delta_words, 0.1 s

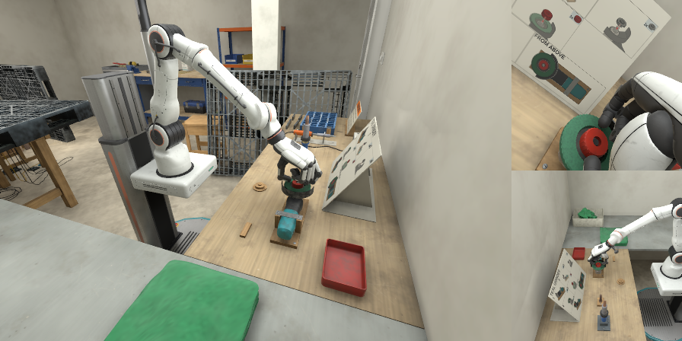R 147 482 730, 0 100 0, 95 0 -31, 28, tips 23 32 154, 23 101 156, 9 61 105, -14 57 94, -30 55 85. Base. Camera 590, -1 50 87, 100 2 0

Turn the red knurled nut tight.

R right 1 ccw 7 open 1t500500500i500500500m500500500r500500500l500500500 B500500500
